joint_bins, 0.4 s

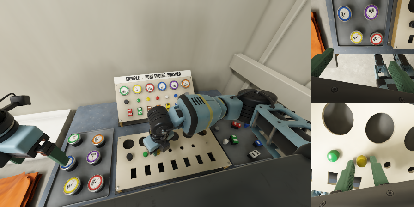R joints 86 28 -93 120 -107 88 67, 331 -74 937, 1 0 -100, 42 -91 0, 31. L joints 97 62 -67 139 104 -104 64, 286 250 1120, -1 0 -100, -24 -97 1, 110. Torso joints 503. Base. Head -11 44. Camera 113 -16 1433, 71 -14 -69, -20 -98 0

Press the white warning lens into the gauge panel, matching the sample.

134 170 134 151 137 129 99 79 128 128 128 128 128 128 128 255 128 128 128 128 128 128
